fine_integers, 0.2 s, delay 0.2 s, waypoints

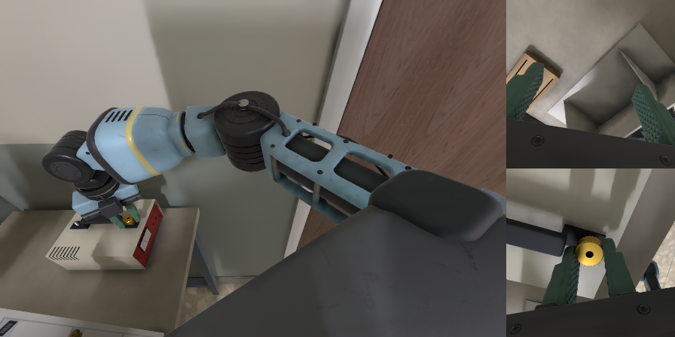R 512 85 119, 0 0 -100, 1 -100 0, 25. L 329 381 322, 0 0 -100, 0 -100 0, 90. Base. Camera 122 -42 565, 61 -36 -70, -51 -86 0
51204,8460,11860,31383,107,47,2459,32886,38143,32209,31400,72,47,9000,0,0,0

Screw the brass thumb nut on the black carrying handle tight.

51156,8343,11855,30743,6354,51,2693,32882,38116,32234,31395,11,7,9000,-11,20,2
